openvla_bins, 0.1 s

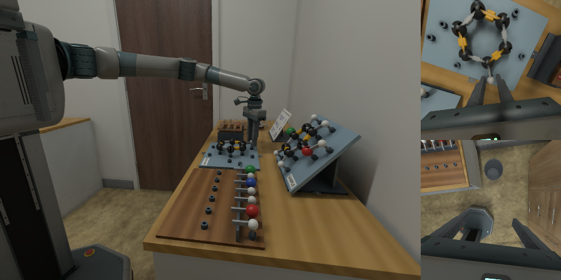R -299 -24 266, 1 96 29, -42 27 -87, 128. L 198 12 970, 0 95 31, -33 -30 89, 30. Base. Camera 337, -2 -96 -29

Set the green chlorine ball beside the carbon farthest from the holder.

128 128 128 128 128 128 255 128 123 126 128 128 128 70 128 128 128
